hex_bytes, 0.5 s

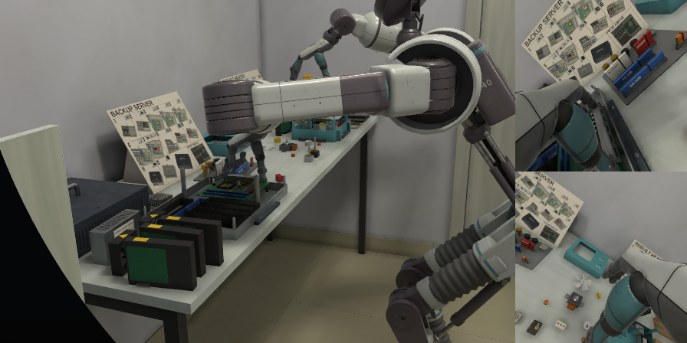R 198 269 2073, 0 100 0, -92 0 39, 119, tips 21 -14 152, 30 130 154, 6 130 154. L -63 493 1593, -6 99 -15, 92 -1 -39, 80, tips 22 10 153, 21 -126 154, 9 -56 79. Base. Camera 1325, -1 29 96, 100 4 0

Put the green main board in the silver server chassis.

80080080080080080000080080080080080080080080080081C8028958087F47FE743800800800800800800800800800800800800
